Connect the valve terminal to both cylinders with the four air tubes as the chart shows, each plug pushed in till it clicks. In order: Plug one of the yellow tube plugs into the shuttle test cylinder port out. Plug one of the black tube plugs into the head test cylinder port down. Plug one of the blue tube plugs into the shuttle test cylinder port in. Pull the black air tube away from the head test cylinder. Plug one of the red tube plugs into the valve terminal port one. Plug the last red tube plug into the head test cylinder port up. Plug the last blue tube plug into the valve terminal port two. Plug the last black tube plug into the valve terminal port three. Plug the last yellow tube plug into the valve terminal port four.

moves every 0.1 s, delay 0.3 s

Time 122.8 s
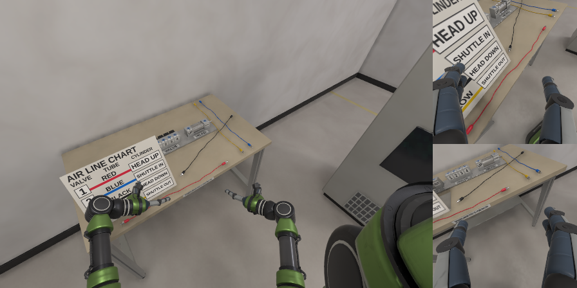C547 R532703370474552582597511523126t500425646i512574647m488574647e548658246 L431696362521560577592514464126t500575645i512426647m488426647e436656246 E483547

R500499499 L500499499
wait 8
R502500498t500501500i500499500m500499500 L500499499
R510502493499500499500t500505500i500495500m500495500 L498496498499499500500
R521504485497500498500t500509500i500491500m500491500 L495491498498497501500
R534506477496501497500t500511500i500489500m500489500 L491486497497495501500
R544507470494501496500t500511500i500489500m500489500 L489482496496494502500
R550509464493502495500t500511500i500489500m500489500 L487479495495493502500
R551509461493502495500t500511500i500489500m500489500 L486478495494492502500
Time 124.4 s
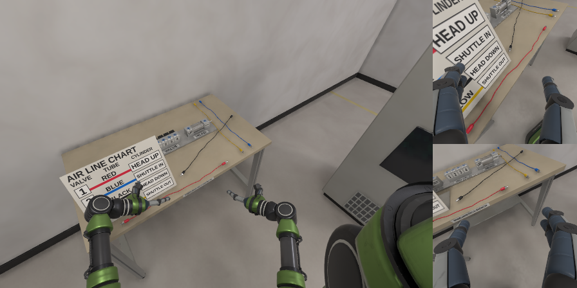C547 R534704369475553581597510523121t500430646i512568647m488568647e548658245 L430695361520561576592514464126t500575645i512426647m488426647e436656245 E483547

R550508459493503494500t500511500i500489500m500489500 L485477496494492502500
R548508456493503494500t500511499i500489499m500489499 L486477496495492501500
R545507453492504493500t500511496i500489495m500489495 L485477496495492502500
R541507449492505492500t500511490i500489489m500489489 L486477496495491502500
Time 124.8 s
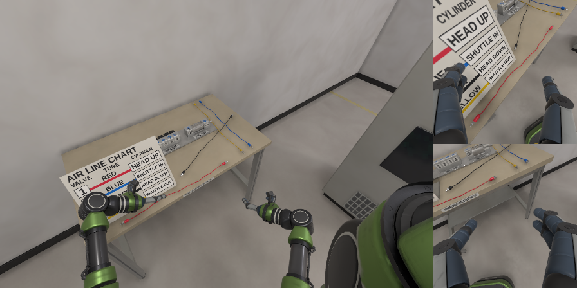C547 R548707359478559578597507522093t500444646i512554647m488554647e543657242 L426689360514565574595514470126t500575645i512426647m488426647e436656245 E483547

R536505445492506490500t500513485i500487485m500487485 L485476496494491502500
R531504442492508489500t500511488i500489489m500489489 L485476495494491502500
R525503439492509488500t500511493i500489494m500489494 L484474495494491502500
R520502438492510487500t500510497i500490498m500490498 L484474495494491502500
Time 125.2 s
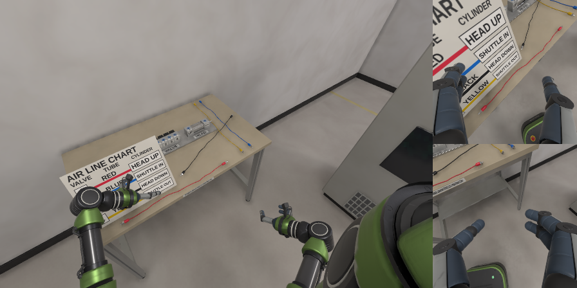C547 R565710343487567573599501517060t500460640i512537640m488537640e534655240 L421682359505570571597514479126t500575645i512426647m488426647e436656246 E483547

R514501441492510487500t500506499i500494499m500494499 L485475495494491502500
R511501447492510487500t500506499i500495499m500495499 L486478495494492502500
R508500456493508489500t500504498i500497499m500497499 L489481496495493502500
R506500465494507491500t500503500i500498500m500498500 L491485497496494501500
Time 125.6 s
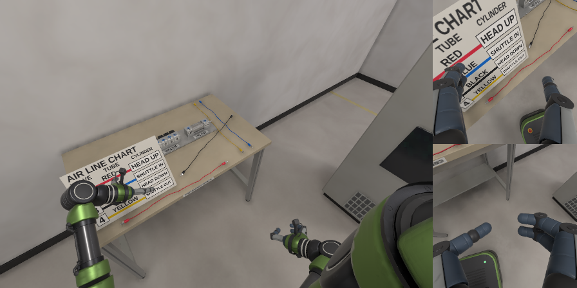C547 R572711327499572569599492509036t500472630i512526631m488526631e524652237 L416675358498574567598515487126t500575645i512426647m488426647e435655248 E483547

R504500477t500504499i500497499m500497499 L495490498
Rt500499501i500500501m500500501
Rt500499500
Rt500499501
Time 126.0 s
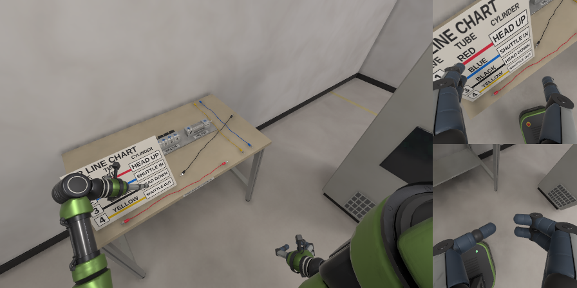C547 R576711312515576563598480501026t500478629i512521630m488521630e511647237 L412669357491578562599516494126t500575645i512426647m488426647e434654251 E483547

R501500499
hold
hold
hold
R502500498 L501498498
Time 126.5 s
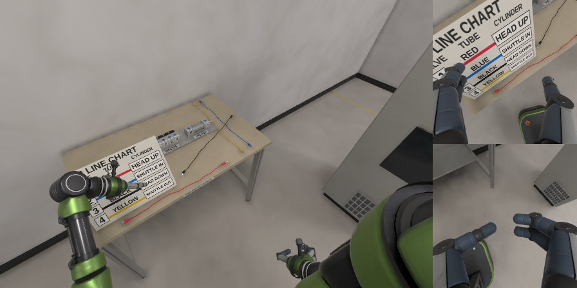C547 R576711309518577561597477500026t500478630i512521631m488521631e508646237 L411668357490579561599516496126t500575645i512426647m488426647e433654251 E483547

hold
hold
L501499499
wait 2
R500497499 L501497499
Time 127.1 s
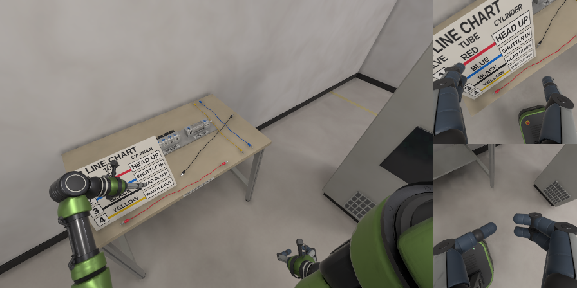C547 R577711309518577561597477500025t500478630i512521631m488521631e508646238 L412667357490579561599516495126t500575645i512426647m488426647e433654251 E483547

R500490499e500491498 L501490499e500491500
R500482499e501482498 L501482499e500482500
R501476499e501475499 L501475499e500475500
R501477499e501475499 L501476499e500475500
R501483499e501483499 L501483499e500482500
hold
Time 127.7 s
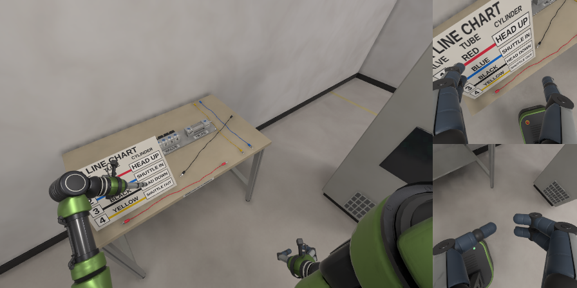C547 R577710309518577561597477500025t500478630i512521631m488521631e508646238 L412667357490579561599516495126t500575645i512426647m488426647e433654251 E483547

hold
hold
hold
hold
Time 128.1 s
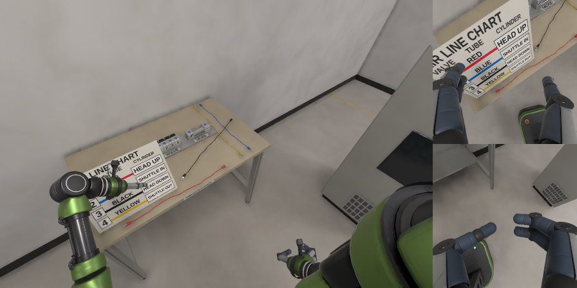C547 R577711309518577561597477500025t500478630i512521631m488521631e508646238 L412668357490579561599516495126t500575645i512426647m488426647e433654251 E483547

hold
B502499501
B507497504
B513494508
B520491513
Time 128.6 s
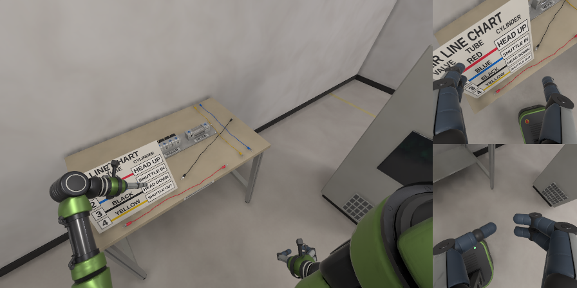C547 R577711309518577561597477500025t500478630i512521631m488521631e508646238 L412668357490579561599516495126t500575645i512426647m488426647e433654251 E483547

B526488516
B533485520
B538482523
B544480527
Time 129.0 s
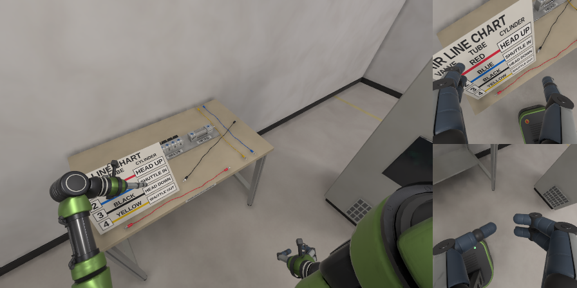C546 R577711310518577562597477500025t500478630i512521631m488521631e508646239 L412667357490578561599516496126t500575645i512426647m488426647e433654253 E483547

B548478530
B553477533
L500500500 B557475535
B561474537
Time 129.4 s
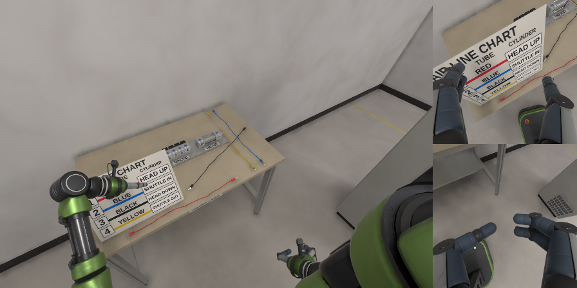C547 R577711309518577561597478500025t500478630i512521631m488521631e508646238 L412667357490579561599516495126t500575645i512426647m488426647e433654252 E483547

B563473539
B565472541
B567471542
B568470542
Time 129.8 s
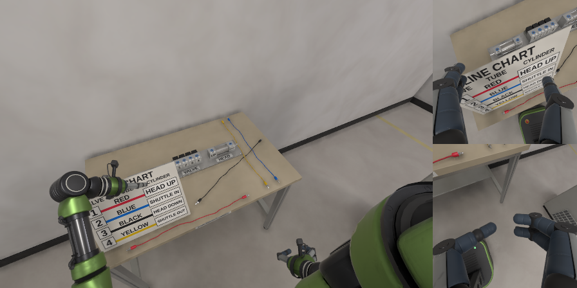C547 R577711309518577561597478500025t500478630i512521631m488521631e508646235 L412667357490579561599516495126t500575645i512426647m488426647e433654249 E483547

B568470541
B567471541
B566472541
B564472540
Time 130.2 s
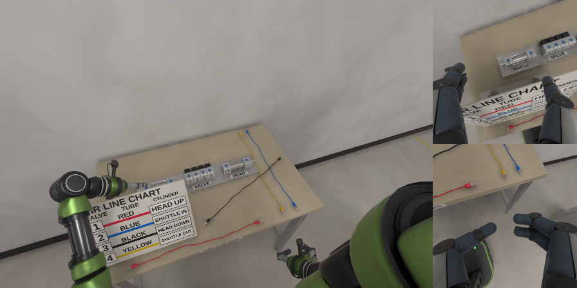C547 R577711309518577561597478500025t500478630i512521631m488521631e508646234 L411668357490579561599516495126t500575645i512426647m488426647e433654249 E483547

B561473538
B558475536
B554476533
B550477531
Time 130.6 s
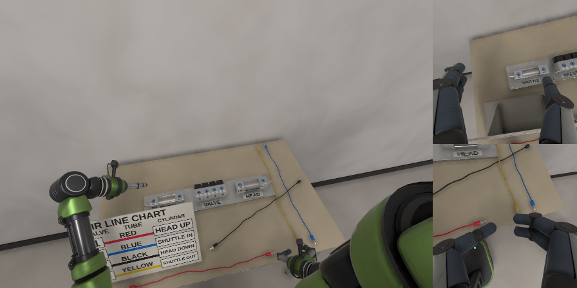C547 R577711308518577561597478500025t500478630i512521631m488521631e508646237 L412668356490579561599516495126t500575645i512426647m488426647e433654251 E483547

B545480528
B541482525
B535484521
B529487518
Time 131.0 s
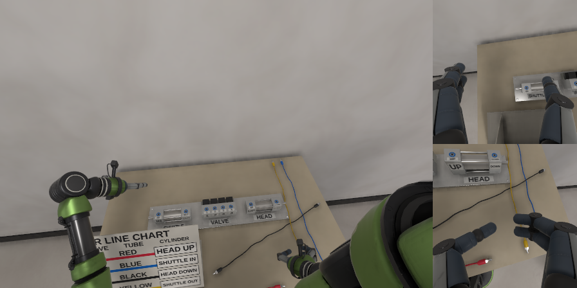C547 R577711308518577561597478500025t500478630i512521631m488521631e508646235 L412668356490579561599516495126t500575645i512426647m488426647e433654249 E483547

B522490514
B515493510
B509496506
hold
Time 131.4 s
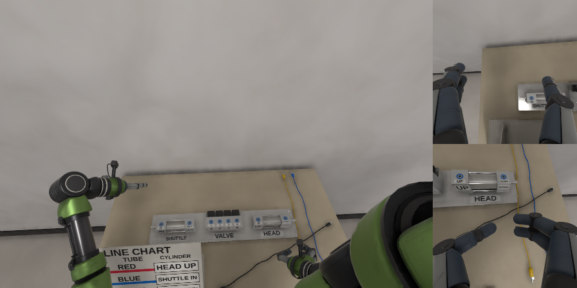C547 R577711308518577561597478500025t500478630i512521631m488521631e508646235 L412668356490579561599516495126t500575645i512426647m488426647e433654249 E483547

hold
hold
hold
hold
